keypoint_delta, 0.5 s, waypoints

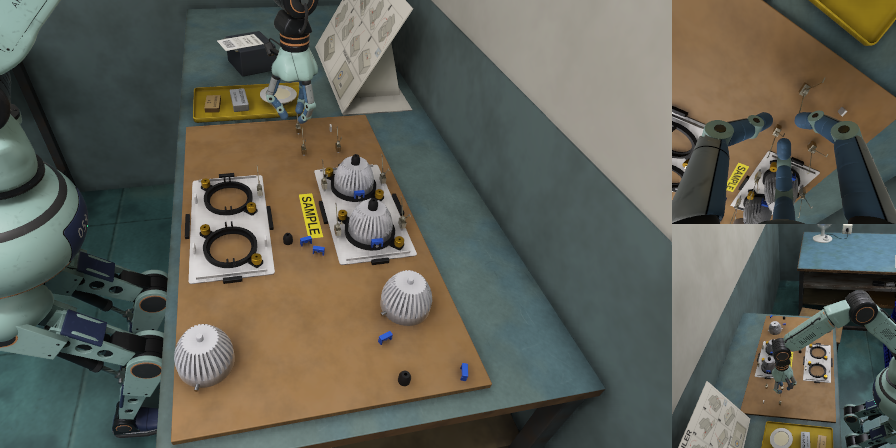R -68 544 932, -1 100 -1, 98 1 20, 30, tips 0 -23 146, 20 11 147, -20 12 146. Base. Camera 637, 3 69 73, 100 -4 0

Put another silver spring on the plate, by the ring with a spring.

R511543543496500501505500503t500500500i500501500m500500500 B500500500
